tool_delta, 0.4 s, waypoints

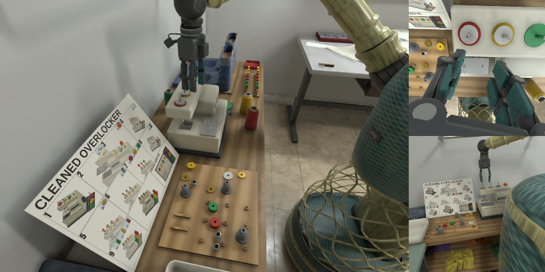R -37 346 663, 0 100 0, 44 0 90, 45. Base. Camera 617, 0 66 75, 100 0 0

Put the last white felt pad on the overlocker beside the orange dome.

R377427532499499497500 B500500500
